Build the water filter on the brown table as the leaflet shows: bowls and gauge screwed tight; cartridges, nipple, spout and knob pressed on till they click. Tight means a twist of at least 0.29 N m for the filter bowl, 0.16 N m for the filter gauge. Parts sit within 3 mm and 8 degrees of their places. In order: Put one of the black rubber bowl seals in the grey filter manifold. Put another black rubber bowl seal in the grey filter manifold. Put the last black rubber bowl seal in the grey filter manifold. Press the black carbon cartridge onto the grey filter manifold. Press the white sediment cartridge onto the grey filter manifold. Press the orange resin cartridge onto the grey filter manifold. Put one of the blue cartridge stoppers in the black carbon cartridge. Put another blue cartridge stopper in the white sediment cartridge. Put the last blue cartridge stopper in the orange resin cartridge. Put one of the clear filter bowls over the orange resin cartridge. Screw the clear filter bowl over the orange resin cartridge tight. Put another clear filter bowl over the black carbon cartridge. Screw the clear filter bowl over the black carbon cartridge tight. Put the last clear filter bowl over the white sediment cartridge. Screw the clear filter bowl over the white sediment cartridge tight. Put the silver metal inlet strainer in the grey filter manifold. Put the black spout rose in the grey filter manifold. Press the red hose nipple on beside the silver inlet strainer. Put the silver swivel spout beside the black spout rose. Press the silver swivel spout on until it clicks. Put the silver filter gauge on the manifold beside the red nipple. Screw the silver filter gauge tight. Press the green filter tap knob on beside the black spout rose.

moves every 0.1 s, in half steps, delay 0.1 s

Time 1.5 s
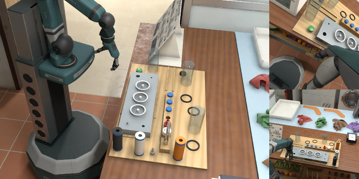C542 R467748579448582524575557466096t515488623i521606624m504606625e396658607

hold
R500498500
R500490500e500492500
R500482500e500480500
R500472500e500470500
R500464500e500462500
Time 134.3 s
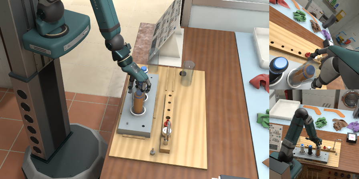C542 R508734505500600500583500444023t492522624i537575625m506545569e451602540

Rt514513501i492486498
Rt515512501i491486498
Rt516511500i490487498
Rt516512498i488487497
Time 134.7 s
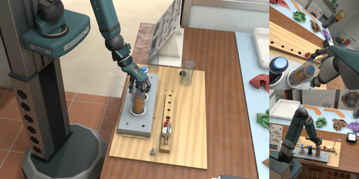C542 R508734505500600500583500444025t497521625i534577626m506545569e451602540

Rt517513498i488486497
Rt517514497i488485497
Rt517516496i490484497
Rt515518496i491483497
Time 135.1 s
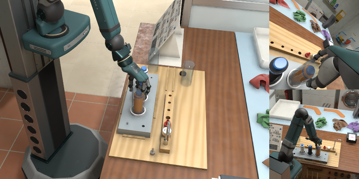C542 R509734505500600500583500444031t508516625i522581626m506545569e451602540

Rt512519496i495482498
Rt504498500i496502500
Rt502495500i499504501
Rt499495500i501504500
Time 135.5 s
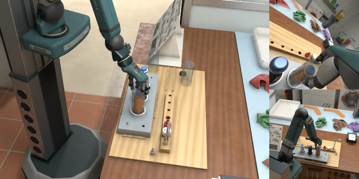C542 R508734505500600500583500444035t517515624i513584625m506545569e451602540

Rt491497500i508502500
Rt481502500i517498500
Rt476507499i522493500
Rt481510499i518491500
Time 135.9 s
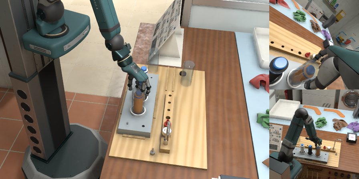C542 R508734505500600500583500444038t504512625i525585626m506545569e451602540

Rt493512499i508489499
Rt505516501i497485499
Rt511518501i492482498
Rt514513502i491485498
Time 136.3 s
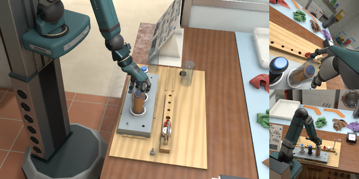C542 R508734505500600500583500444023t493522624i537575626m506545569e451602540

Rt514513501
Rt515512500i490486497
Rt516513499i489487497
Rt517513498i488487497
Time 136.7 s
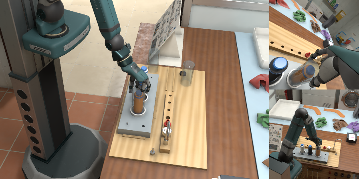C542 R508734505500600500583500444025t498521625i534577626m506545569e451602540

Rt517514497i488486497
Rt517516496i489485497
Rt515517496i490483497
Rt513518496i493482498
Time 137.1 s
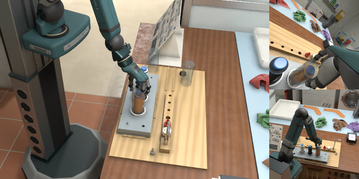C542 R509734505500600500583500444032t510516625i520582626m506545569e451602540

Rt505499499i495501500
Rt502496499i498503500
Rt500495500i499504500
Rt495497500i505503500
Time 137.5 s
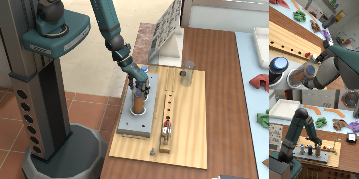C542 R508734505500600500583500444037t517513624i513585625m506545569e451602540

Rt486500500i514500500
Rt478505500i522495500
Rt478509499i521491500
Rt487511499i512490500
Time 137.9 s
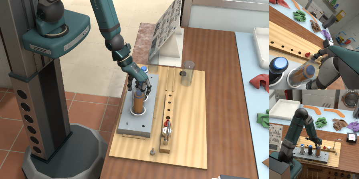C542 R508734505500600500583500444036t500513624i530584626m506545569e451602540

Rt500514500i501487499
Rt509518501i493483498
Rt511518500i491483497
Rt514512501i491486498
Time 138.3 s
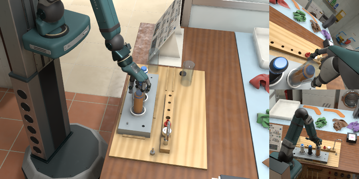C542 R508734505500600500583500444022t493523624i537575625m506545569e451602540

Rt514512500i490486497
Rt516511499i489487497
Rt517512498i489487497
Rt517513497i488486497
